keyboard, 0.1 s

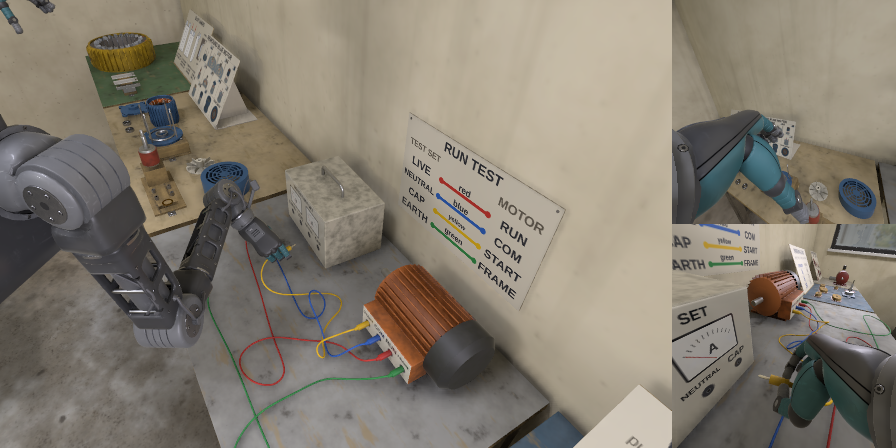R -138 785 798, 37 89 26, 57 0 -82, 1, tips 19 35 106, 20 58 107, 6 45 63, -10 43 56. L -751 279 1121, 51 86 7, -24 22 -95, 96, tips 15 12 123, 21 -106 124, 4 -106 125, -13 -107 122. Base. Camera 840, 0 65 76, 100 0 0

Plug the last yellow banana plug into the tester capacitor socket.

R> d10 f5 e3 x1
